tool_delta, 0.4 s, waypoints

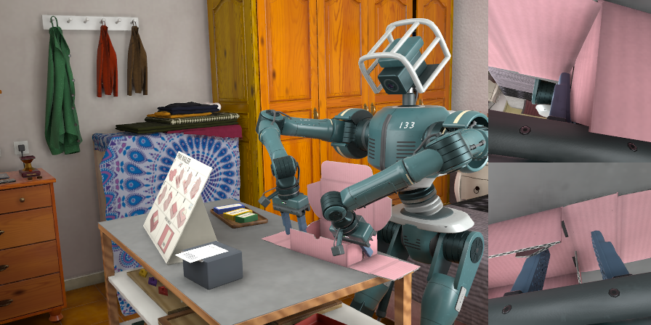R 135 455 1429, 16 98 13, -64 0 77, 51. L 317 479 1304, 50 75 43, -65 0 76, 2. Base. Camera 503, -1 16 99, 100 5 0

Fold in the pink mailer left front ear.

R526482512500514500501 L501500502501498500498 B500500500
